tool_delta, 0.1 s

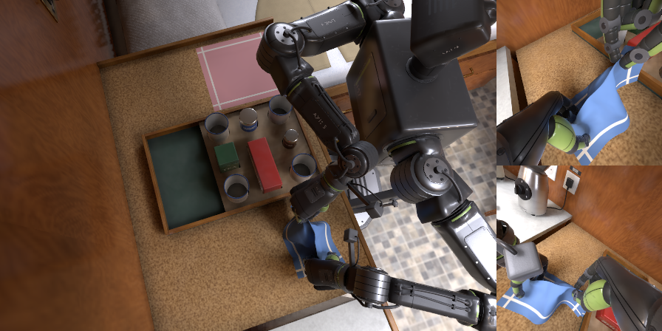R 148 835 144, 7 99 -14, -91 1 -41, 0, tips 15 40 123, 16 55 124, 7 45 63, -10 43 56, -22 42 51. L 196 943 56, 22 91 35, 95 -28 13, 21, tips 15 -22 125, 15 -71 126, 6 -44 74, -10 -40 66, -22 -39 60. Base. Camera 969, 0 95 32, 100 0 0

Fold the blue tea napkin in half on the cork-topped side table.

R500500500t500504499i500495498m500500500r500500500l501500501 L500497499500500500494t500495499i500505499m500501500r501500500l500500500 B500500500
